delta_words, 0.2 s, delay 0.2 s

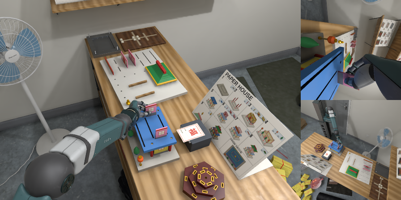R -2 765 673, 72 59 36, -40 -6 91, 2, tips 15 38 124, 24 55 126, 7 55 126. Base. Camera 928, 1 72 70, 100 -1 0

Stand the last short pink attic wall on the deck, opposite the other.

R down 11 tipaway 0 close 2t501503499i500499499m500499499 B500500500
